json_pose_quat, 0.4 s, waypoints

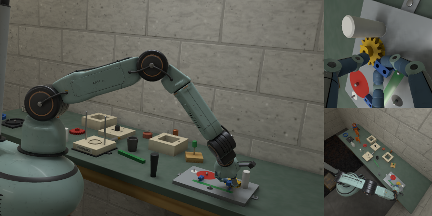R 412 -527 52, 66 1 -76, -74 20 -64, 22, tips 0 -24 147, 12 7 147, -16 10 147. Base. Camera -798 -892 606, 84 49 -23, 51 -86 7
{"arm": {"position": [0.412, -0.527, 0.052], "rotation": [0.274, -0.595, 0.724, -0.218], "gripper": 0.022, "thumb": [0.000, -0.024, 0.147], "index": [0.012, 0.007, 0.147], "middle": [-0.016, 0.010, 0.147]}, "base": [0.000, 0.000, 0.000]}

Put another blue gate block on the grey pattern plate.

{"arm": {"position": [0.413, -0.528, 0.050], "rotation": [0.272, -0.596, 0.723, -0.222], "gripper": 0.007, "index": [0.005, 0.005, 0.143], "middle": [-0.009, 0.009, 0.144]}}
